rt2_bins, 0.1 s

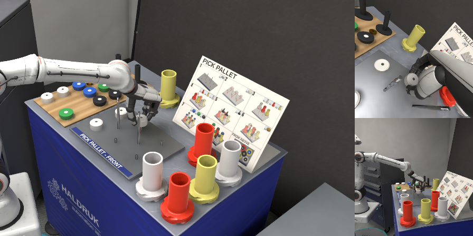R 634 131 73, -1 1 -100, 93 38 0, 42, tips 22 34 176, 35 97 178, 9 98 177, -14 61 80, -31 59 72. Base. Camera 166 -1123 1053, 36 72 -59, 91 -41 6

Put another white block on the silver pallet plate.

0 128 128 128 128 128 128 203 128 128 128 128 128 128 128 128 128 128 128 128 128 128 128 128 128 128
